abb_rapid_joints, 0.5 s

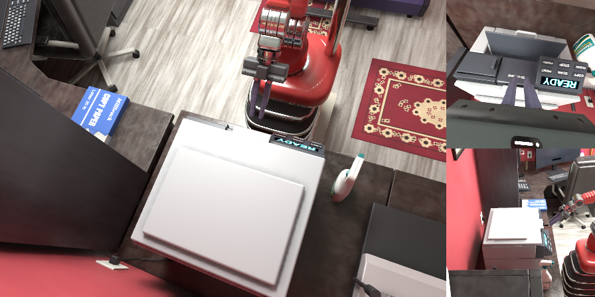R joints -2 -34 140 -3 30 5, 415 9 338, 69 0 -73, 0 100 0, 18. Camera 826 205 1252, -27 -26 -93, -35 92 -16
MoveAbsJ [-2.3,-33.7,140.2,-3.1,30.3,4.5], vmax, fine, tool0;
g_MoveTo 18.3;

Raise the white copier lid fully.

MoveAbsJ [-3.2,-33.8,143.8,-5.5,23.5,7.5], vmax, fine, tool0;
g_MoveTo 15.3;
